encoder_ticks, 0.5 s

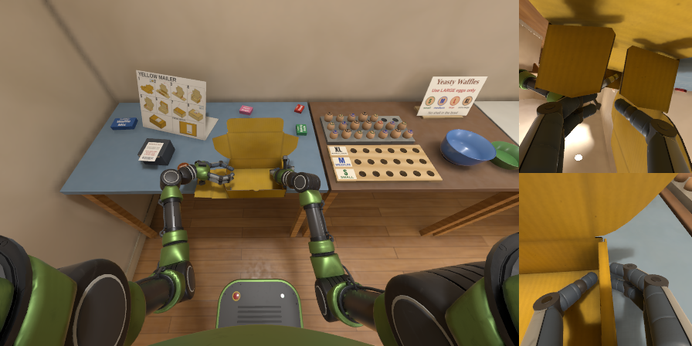R joints -8 1 104 36 -60 71, 628 -109 849, 76 -5 -64, 1 -100 9, 16, tips 0 -20 144, 12 14 146, -12 12 144. L joints 15 6 93 67 -64 -166, 572 124 903, 7 -96 -26, 99 11 -12, 24, tips 0 22 146, 12 -20 147, -12 -20 146. Torso joints 580. Base. Camera 101 1 1575, 57 0 -82, 0 -100 0
1959,2056,3234,2462,1360,2859,16,0,-20,144,12,14,146,-12,12,144,2220,2118,3103,2810,1322,165,24,0,22,146,12,-20,147,-12,-20,146,580,0,0,2048

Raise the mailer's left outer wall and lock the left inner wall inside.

1957,2042,3219,2480,1408,2807,29,0,-24,145,12,23,146,-12,22,147,2219,2120,3121,2800,1314,187,43,0,33,146,12,-31,147,-12,-32,146,579,0,0,2048
